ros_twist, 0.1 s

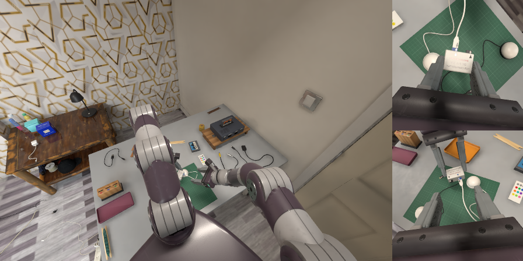R 301 297 975, -17 77 -62, 97 23 1, 60. L 268 412 909, 17 -49 -85, -95 -33 0, 49. Base. Camera 4 54 1728, 52 44 -73, 64 -77 0

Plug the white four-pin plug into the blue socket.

right_twist: {linear: {x: 0.004, y: -0.029, z: 0.083}, angular: {x: 0.00, y: 0.00, z: 0.00}}
right_gripper: {position: 0.064}
left_twist: {linear: {x: -0.014, y: 0.231, z: -0.006}, angular: {x: -0.03, y: 0.01, z: 1.09}}
left_gripper: {position: 0.039}
cmd_vel: {linear: {x: 0.000, y: 0.000}, angular: {z: 0.00}}
